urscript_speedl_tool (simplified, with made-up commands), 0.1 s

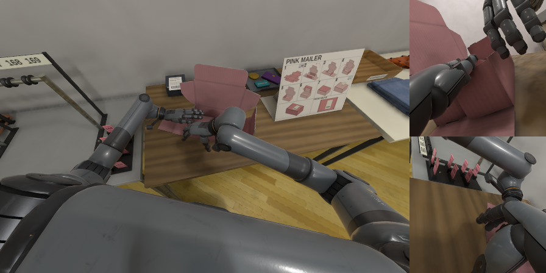R -35 517 291, -11 99 -6, -87 -7 48, 96, tips 17 -12 122, 29 106 123, 6 107 125, -18 108 120. L -83 580 425, 57 81 -14, -82 56 -14, 28, tips 58 -104 74, 33 -143 97, 6 -153 101, -22 -141 100. Base. Head 12 58. Camera 1371, 0 85 53, 100 0 0

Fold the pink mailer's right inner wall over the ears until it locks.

right: speedl(in_tool([-0.038, -0.195, -0.097, -0.03, 0.12, -0.15]), a=5)
right: rq_move(0)
right: set_thumb([0.000, 0.000, 0.000])
right: set_index([0.000, 0.000, 0.000])
right: set_middle([0.000, 0.000, 0.000])
right: set_ring([0.000, 0.000, 0.000])
left: speedl(in_tool([-0.004, 0.008, 0.010, 0.00, 0.00, 0.00]), a=5)
left: rq_move(179)
left: set_thumb([-0.013, -0.002, -0.002])
left: set_index([0.000, 0.000, 0.000])
left: set_middle([0.000, 0.000, 0.000])
left: set_ring([-0.010, -0.013, -0.014])
set_base([0.000, 0.000, 0.00])
set_head([0.00, 0.00])
